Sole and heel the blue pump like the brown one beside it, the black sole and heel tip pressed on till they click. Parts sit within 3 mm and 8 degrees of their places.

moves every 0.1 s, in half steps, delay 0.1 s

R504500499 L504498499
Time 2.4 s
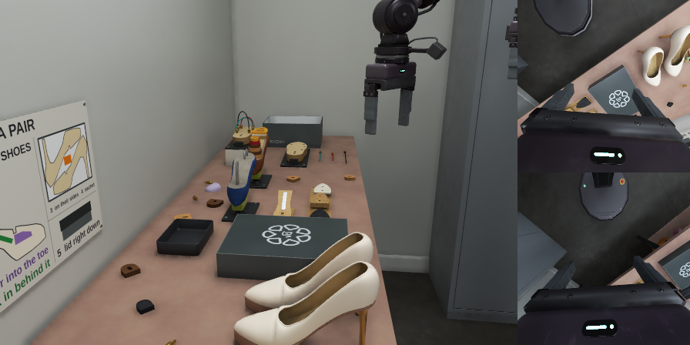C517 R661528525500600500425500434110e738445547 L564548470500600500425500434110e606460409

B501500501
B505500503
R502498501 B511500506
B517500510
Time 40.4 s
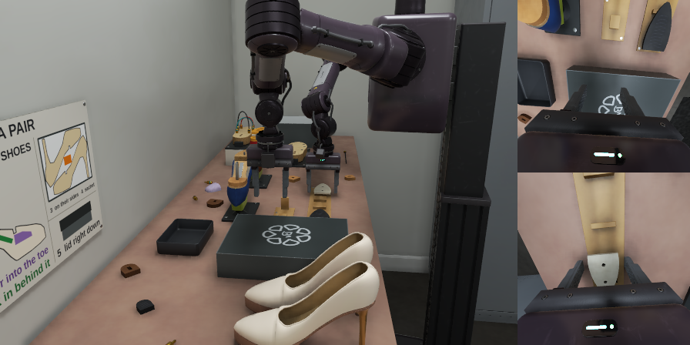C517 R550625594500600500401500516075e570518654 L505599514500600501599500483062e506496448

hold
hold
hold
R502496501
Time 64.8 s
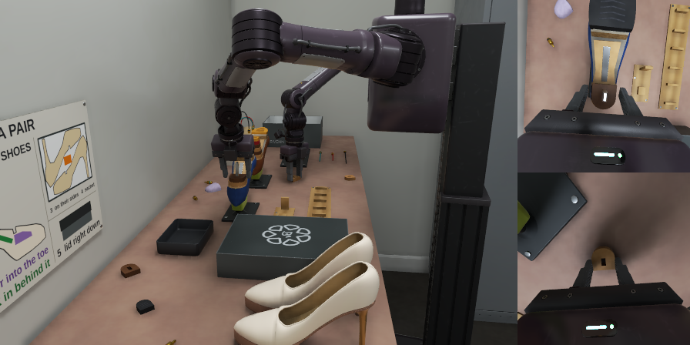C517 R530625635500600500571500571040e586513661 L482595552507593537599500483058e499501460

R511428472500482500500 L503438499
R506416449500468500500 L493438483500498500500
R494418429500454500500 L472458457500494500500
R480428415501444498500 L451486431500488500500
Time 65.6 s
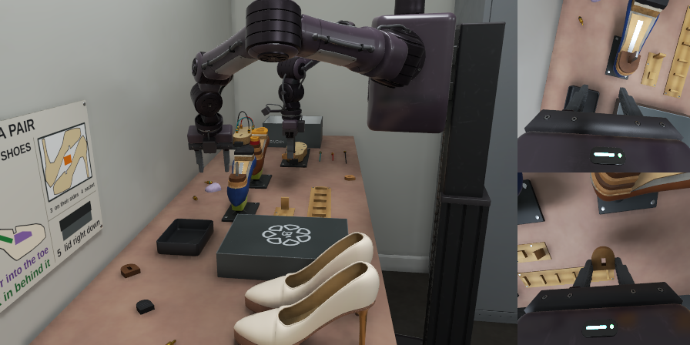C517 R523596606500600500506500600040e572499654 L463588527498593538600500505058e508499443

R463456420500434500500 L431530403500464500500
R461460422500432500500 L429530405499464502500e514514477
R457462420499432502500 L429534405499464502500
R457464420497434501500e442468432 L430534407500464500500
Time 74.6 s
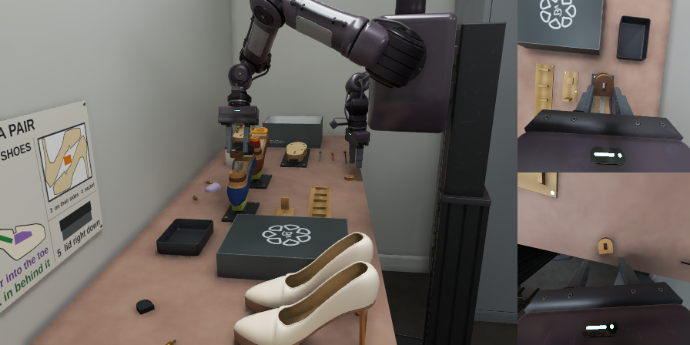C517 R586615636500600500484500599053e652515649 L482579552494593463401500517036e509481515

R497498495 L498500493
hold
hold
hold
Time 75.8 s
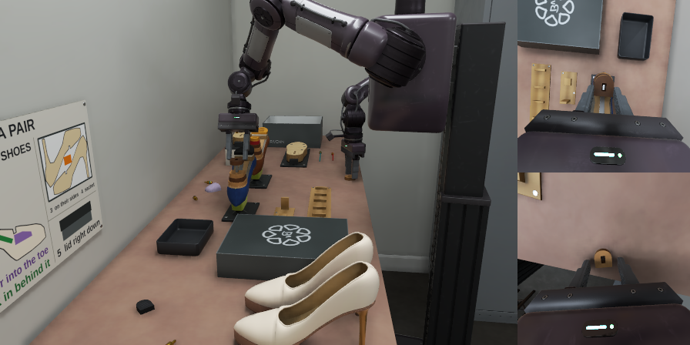C517 R584627637500600500482500598050e642514656 L482586552494593463401500517036e509484517

R501502498 L501528498
L501514498
L501504496502498501500
hold
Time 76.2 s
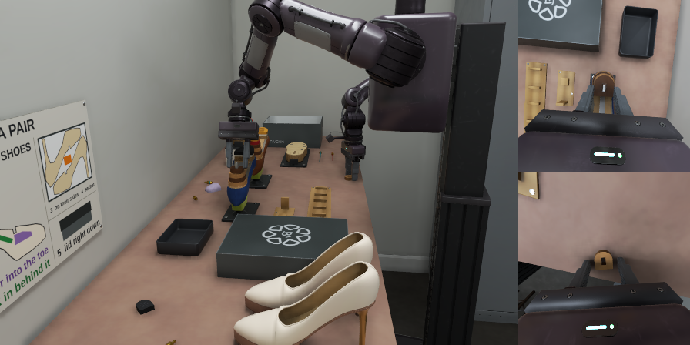C517 R583628637500600500482500598050e641514656 L482591552494593463401500517036e508486517

hold
hold
R499498497500500500473 L501500496500500500513
hold
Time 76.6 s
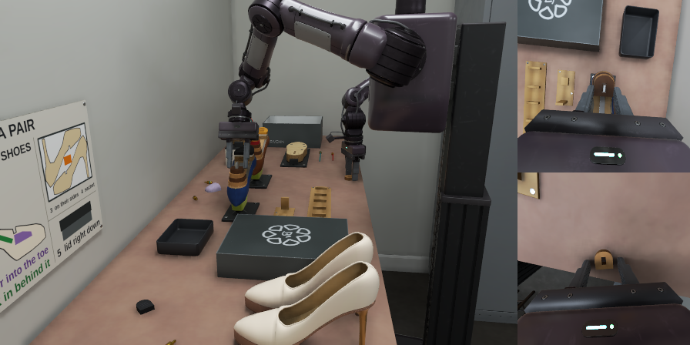C517 R583627637500600500482500598050e641514656 L482591552494593463401500516036e508486517

hold
hold
hold
hold
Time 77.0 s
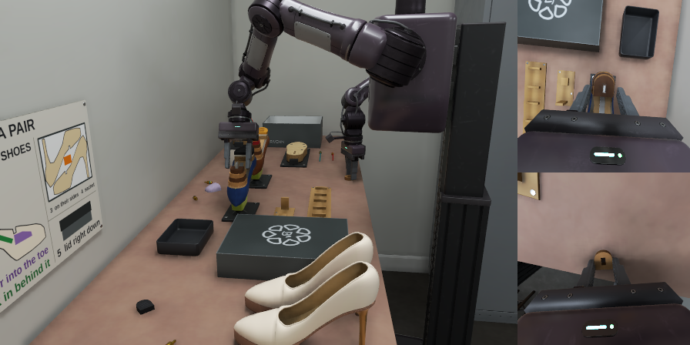C517 R583627637500600500482500598031e641514656 L482591552494593463401500516049e508486517

R503496499 L501496498
R503484499 L501484498
R497466495500498500500 L500470494
R480440479500494500500 L494460475500504500500
R456420460500488500500 L485460451502510501500
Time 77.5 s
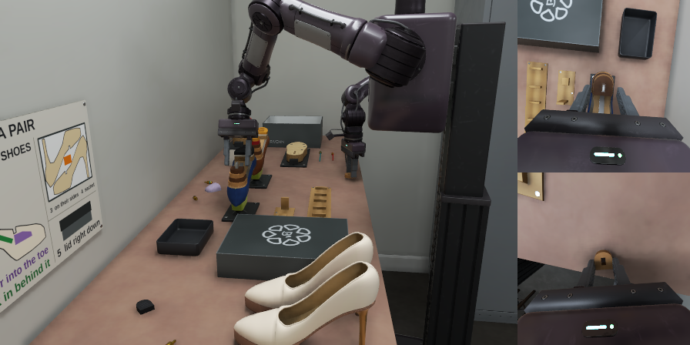C517 R583622636500600500481500598031e643514655 L481587551494593463401500517049e508483514

R433420442500480500500 L470482420504526499500
R417428426501474498500 L457508395508544496500
R408436421501468498500 L454520390508554494500e475492378
R404442420500464500500 L457520395508560494500e475518361
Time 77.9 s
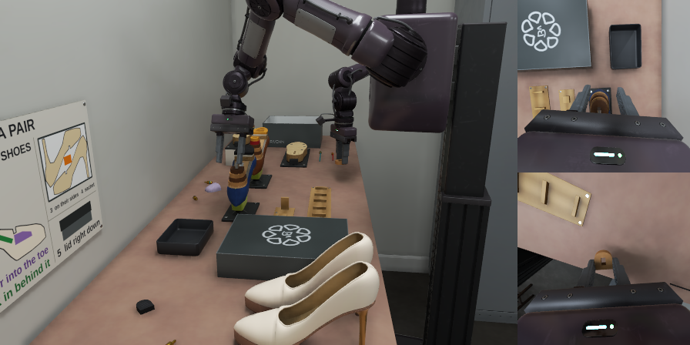C517 R567606623500600500465500594031e619514663 L474585533487594469409500541049e504477492

R405450418500464500500e331464503 L461518401508564494500e482538351
R408452417500462500500e330432479 L465518402508566494500e497548349
R408454417500460500500e343410454 L467520403508566494500e513556355
R405456418500458500500e361412437 L466522405507568492500e526562365
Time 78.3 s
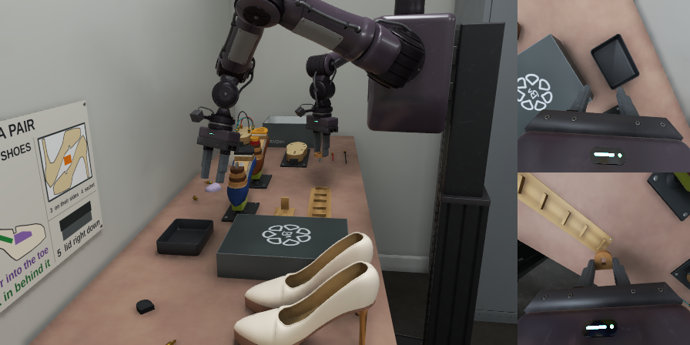C517 R546595605500600500440500580031e583501659 L465589511480597484438500579049e504487458

R405460418499458502500e380438429 L466522405505570491500e537568384
R405462418499460502500e396448419 L468522407503570491500e540566404
R405464418500460500500e410450411 L470522408501570490500e537558428
R403466419499460502500e419464408 L470522408499570489500e531542451
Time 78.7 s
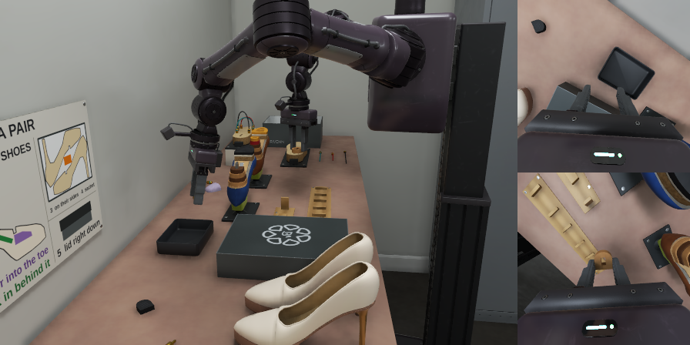C517 R524586587500600501418500557031e559488641 L457594490483598498486500599049e513500435

R403470417497462501500e428478406 L470522406499568489500e520526473
R403472419498464499500 L470524406497568491500e508518488
R401474418499466502500 L469528403494568492500e495518503
R403480419499470502500 L467528403494566492500e485518514
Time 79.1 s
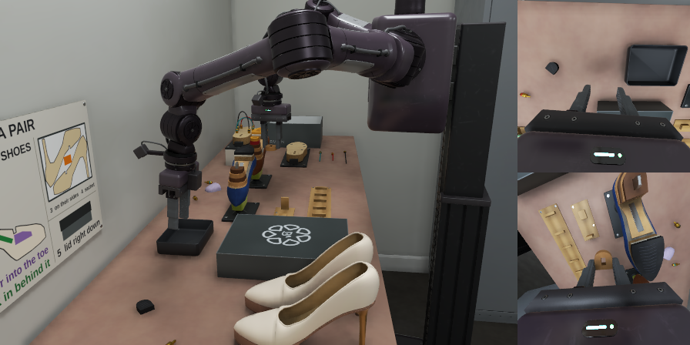C517 R502580568501600500405501532031e545484619 L450600469492600503537500593049e516506431

R417490428499478502500 L468532401494562492500e475518525
R433500442499486502500 L468536401494556494500e470524528
R457508465499492502500 L472536415495546496500e467526535
R480514485 L478534432496534499500e472532535
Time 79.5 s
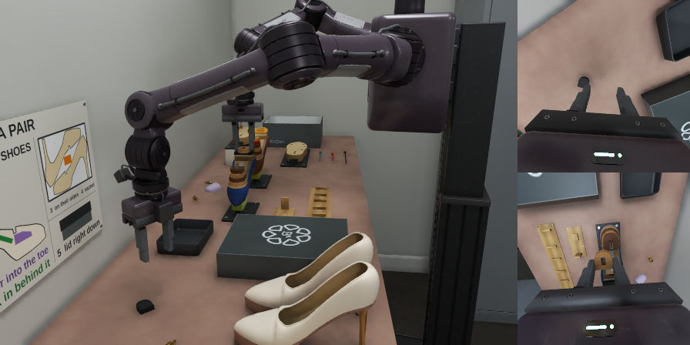C517 R483579552501600500401501516031e538486600 L442610444500600502575499566049e511510436

R494508498 L487526458496518501500
L498522480
L502510494
L503502497
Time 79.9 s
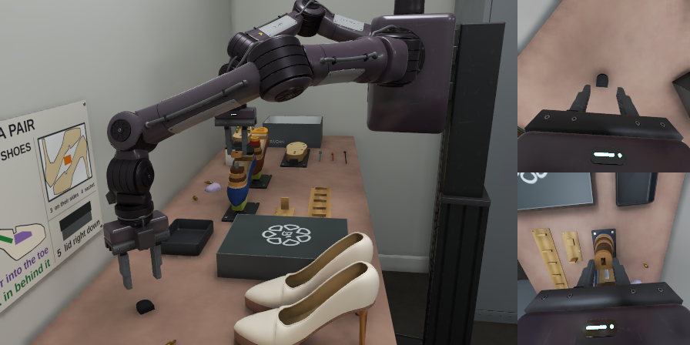C517 R482580552500600500401500516031e538487598 L439615438500600500581500559049e509514439

hold
hold
hold
hold
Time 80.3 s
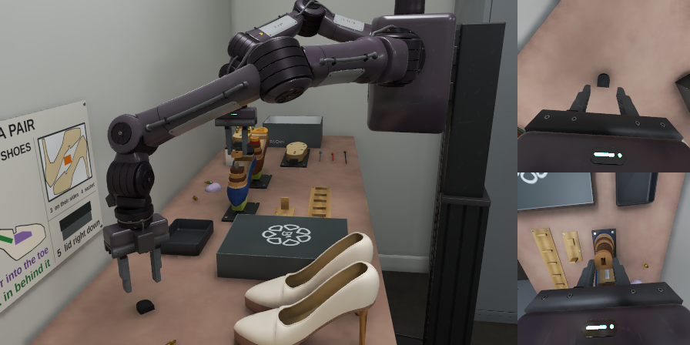C517 R482580551500600500401500516031e538487598 L439615438500600500580500559049e509514439

R505498504 L505496504
R506498506 L506494506
R506498506 L506494506
hold
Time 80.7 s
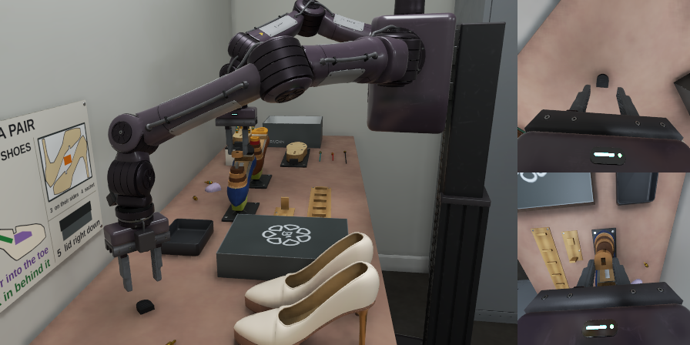C517 R483580552500600500401500516031e538487599 L440615439500600500580500559049e509514439

hold
R500508500 L503512499
R500514500 L503526499500502500500
R500516500500502500500 L501538498
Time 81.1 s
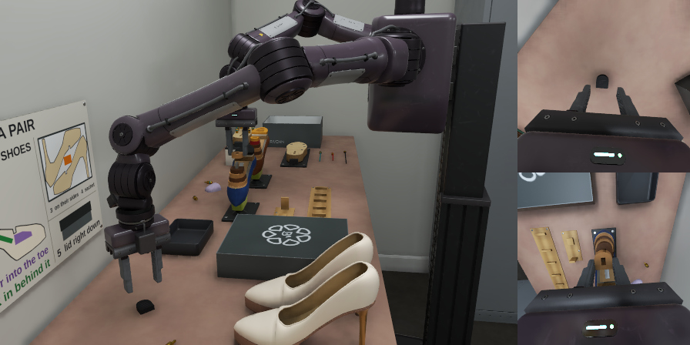C517 R482582552500600500401500516031e537488599 L440619438500600500581500559049e508515440

R499514502 L501544498
R501514503 L503538499
R504512501 L504524501
R504516501 L504512501
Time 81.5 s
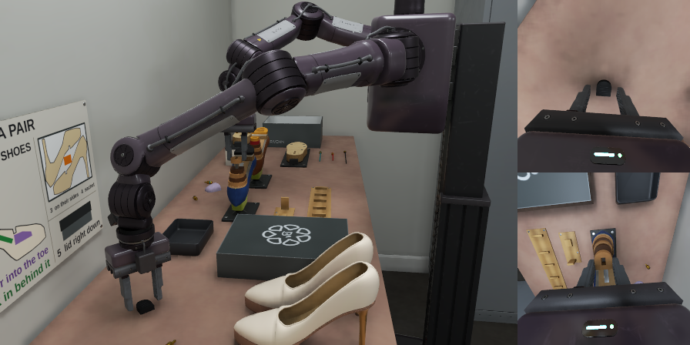C517 R482585552500600500401500517031e537490598 L439627438500600500581500559049e506520443

R504522501 L504506501
R504520501
R504510501
hold
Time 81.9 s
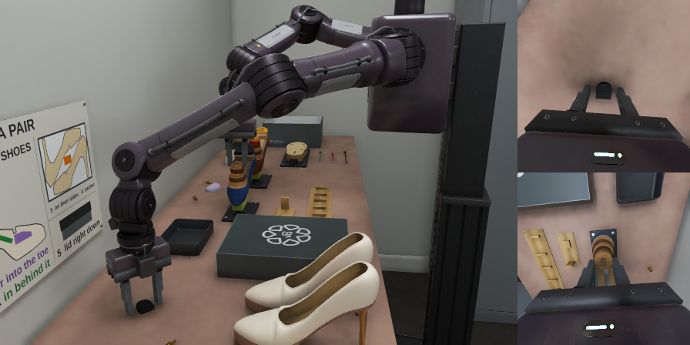C517 R482589552500600500401500517031e536492598 L439628438500600500581500559049e506521444

R504502501
hold
hold
R504502501500500500513 L504498501500500500461
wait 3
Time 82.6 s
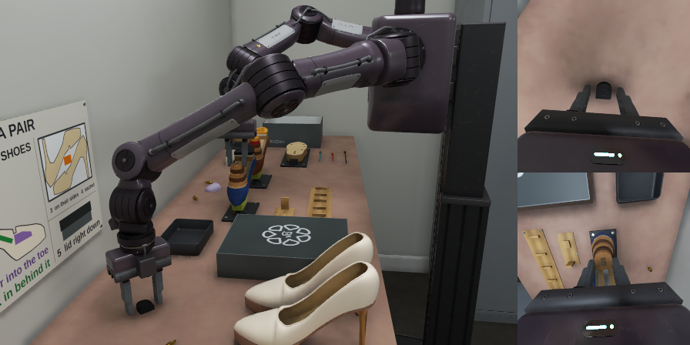C517 R482589552500600500401500517043e536492598 L439628438500600500581500559049e506521444

hold
hold
hold
hold
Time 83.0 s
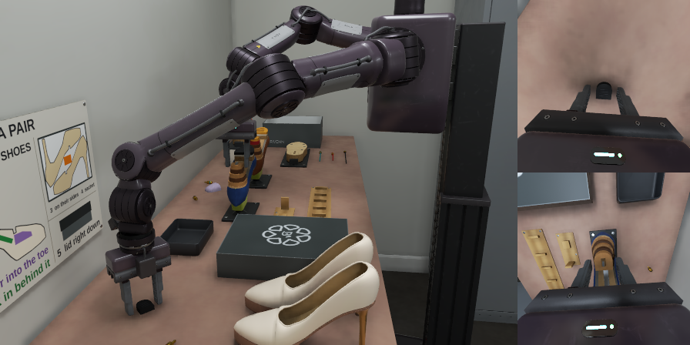C517 R482589552500600500401500517044e536492598 L439628438500600500581500559047e506521444

hold
hold
hold
hold
R504492501 L504488501
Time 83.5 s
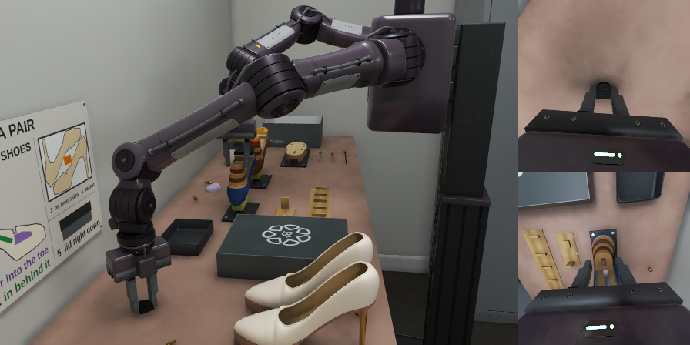C517 R482589552500600500401500517044e536492598 L439628438500600500581500559027e506521444

R504478501 L504476501
R501462522 L508452509500496500500
R499450554 L515422524500486500500
R498454588 L524410548500472500500
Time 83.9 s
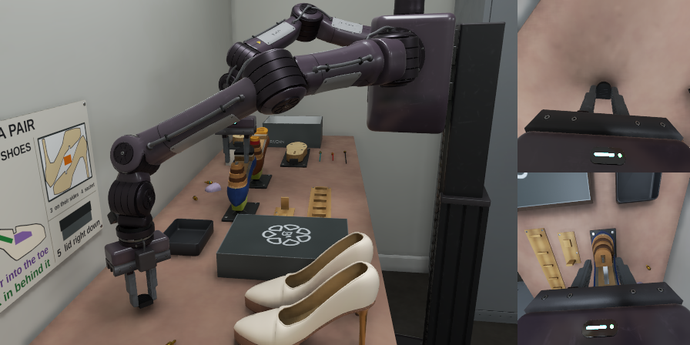C517 R481583555500600500401500517044e538487602 L439621439500600500579500561027e509515439

R497464617 L532416574500458500500
R494474631 L537430590501448498500
R492478632 L538442595501442498500
R491482628 L538450595501438498500e496484507
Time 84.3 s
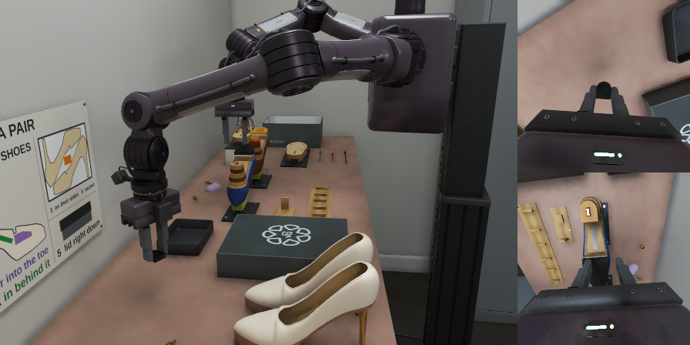C517 R479576584500600500401500517044e544483617 L447602459499600500550500587027e513510433

R492484626 L539456593501436498500e492478512
R492486618 L540462595500434500500e484476522
R496492602 L540466595500432500500e480476529
R497496577 L537466597501432498500e479466533
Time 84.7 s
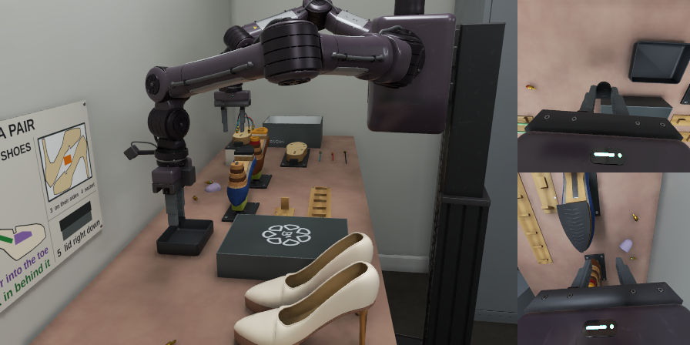C517 R477573610500600500401500517044e549481625 L455593480499600500502500600027e512505436

R501504549 L540470594501432498500e477468539
R501504523 L540472595500432500500e474468546
L540474595500432500500e472472552
L539474597501432498500e472472558
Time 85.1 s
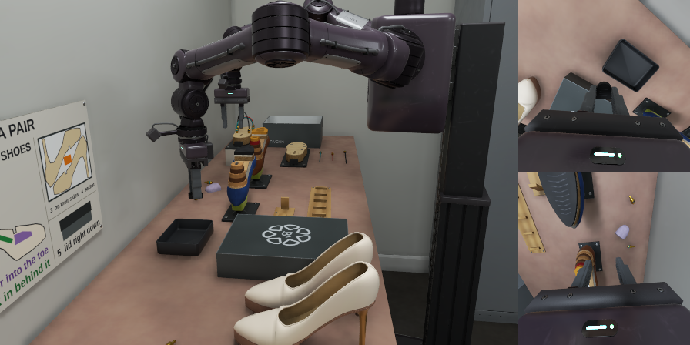C517 R476574617500600500401500517044e550482626 L462588498500600500459500591027e507498445

L539476599503434499500e473476563
L540478600500434500500e475474570
L544478603500436500500e476474578
L542480607500440500500e480472586
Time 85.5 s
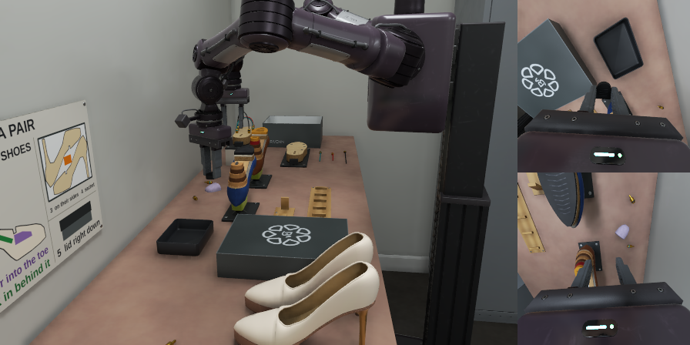C517 R476574617500600500401500517044e550482626 L470583520500600500420500560027e502492459

R504498501 L544482609500442500500e484476594
L542484602500450500500e489482589
L536488588502462501500e495486578
L527496566502476501500e499490561
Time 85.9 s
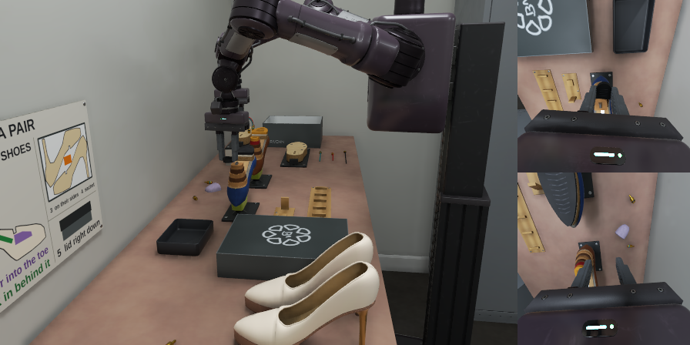C517 R476574617500600500401500517044e550482626 L480580545500600499402500521027e499486477

L518500542
L512502521
hold
hold
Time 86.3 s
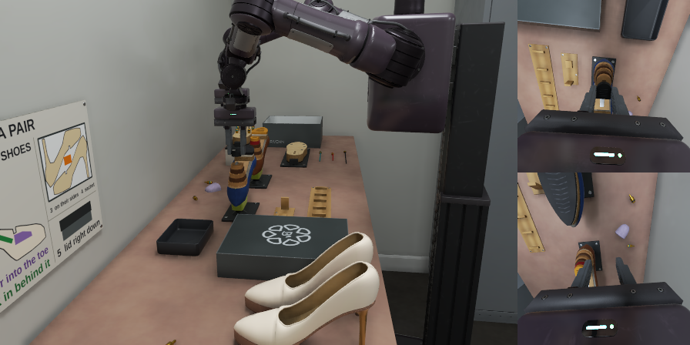C517 R476574617500600500401500517044e550482626 L482580551499600500401500517027e499486483

hold
hold
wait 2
R503498497 L499500496
hold
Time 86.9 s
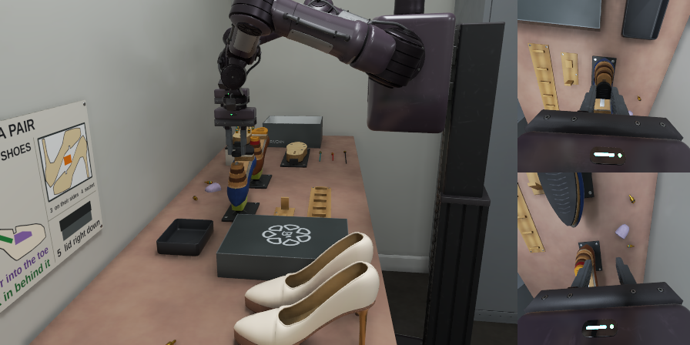C517 R476574617500600500401500517044e550482626 L482580551500600500401500517027e499486482

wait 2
R503500499
hold
L503504499
L503512497500498500500
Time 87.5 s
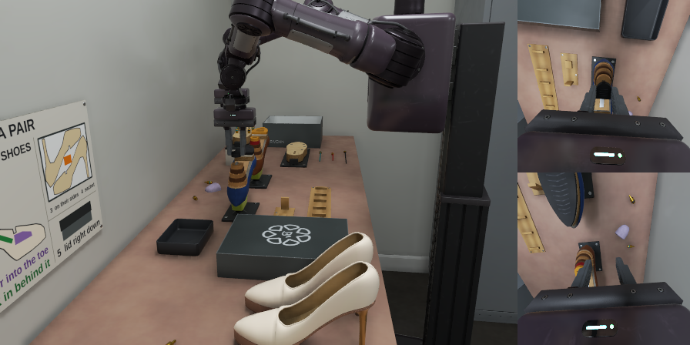C517 R476574617500600500401500517044e550482626 L482581551500600500401500517027e499487482

L503514497
L503512499
L503512499
L503512499
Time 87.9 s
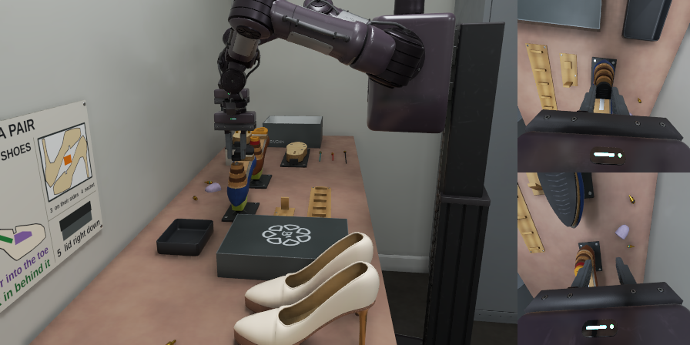C517 R476574616500600500401500517044e550482626 L482584551500600500401500516027e499488483

L503508499
L503506499
L501510498
L501514498
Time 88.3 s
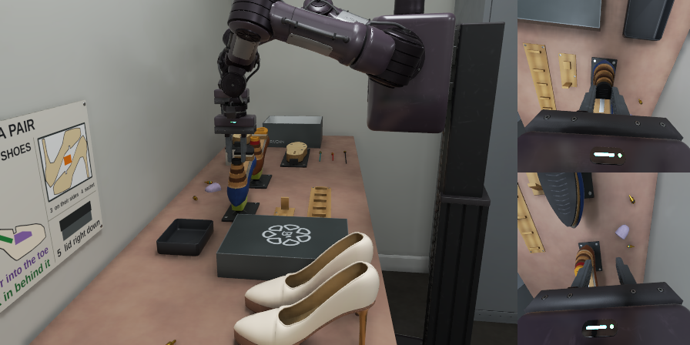C517 R476574617500600500401500517044e550482626 L482586551500600500401500516028e498489483

L501520498
L501526498
L501530496
L501536496
